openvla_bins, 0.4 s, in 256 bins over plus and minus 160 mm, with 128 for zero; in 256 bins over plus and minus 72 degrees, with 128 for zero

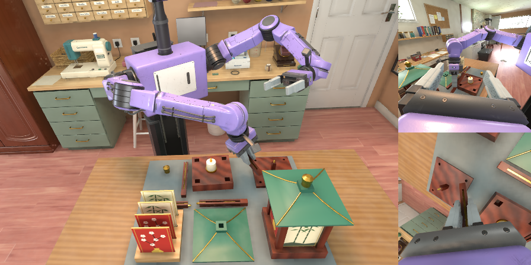R 175 90 857, 37 66 65, -72 65 -24, 17. L 276 -157 856, -85 41 -34, -48 -29 83, 94. Base. Camera 733, -7 -79 -61

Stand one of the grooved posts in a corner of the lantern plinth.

107 111 140 146 129 151 1 128 128 128 128 128 128 255 128 128 128
